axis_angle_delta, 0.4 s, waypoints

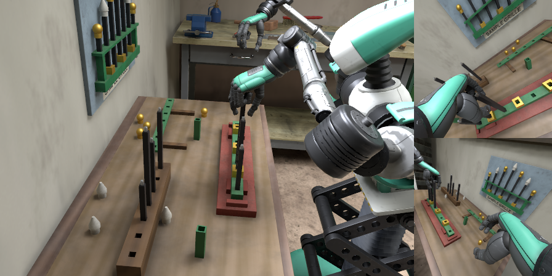R 427 -394 278, 2 42 -91, 84 49 24, 43, tips 15 18 124, 24 75 126, 6 76 125, -10 41 66, -21 39 60. L 451 60 225, 3 -5 -100, -100 -3 -3, 12, tips 15 -28 124, 15 -67 126, 6 -44 69, -10 -41 60, -22 -41 54. Base. Camera 497 935 615, 5 -88 -48, -100 -8 5

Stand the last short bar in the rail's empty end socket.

right position: 0.0 0.0 0.0; rotation: -0.05 -0.94 0.34 0.5; gripper: 4.3; thumb: 0.0 0.0 0.0; index: 0.0 0.0 0.0; middle: 0.0 0.1 0.0; ring: 0.0 0.0 0.0; little: 0.0 0.0 0.0
left position: 0.3 0.5 5.9; rotation: 0.86 0.47 -0.17 0.6; gripper: 1.3; thumb: 0.0 0.0 0.0; index: 0.0 0.0 0.0; middle: 0.0 0.1 0.4; ring: 0.0 0.1 0.5; little: 0.2 0.2 0.5
base: 0.0 0.0 0.0
